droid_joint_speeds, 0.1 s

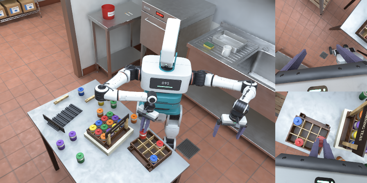R joints 100 31 -91 126 -94 97 -57, 374 -118 152, 23 -13 -96, -48 -87 0, 17. L joints 116 66 -96 98 103 -106 32, 432 379 249, 0 0 -100, -1 -100 0, 128. Torso joints 397. Base. Camera 1325 -121 1406, -72 -4 -69, -9 100 4

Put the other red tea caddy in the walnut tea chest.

[-0.13, -0.02, -0.13, 0.04, -0.20, -0.08, 0.12, 1.00, 0.00, 0.00, 0.00, 0.00, 0.00, 0.00, 0.00, 0.00, 0.000, 0.000, 0.000, 0.00]
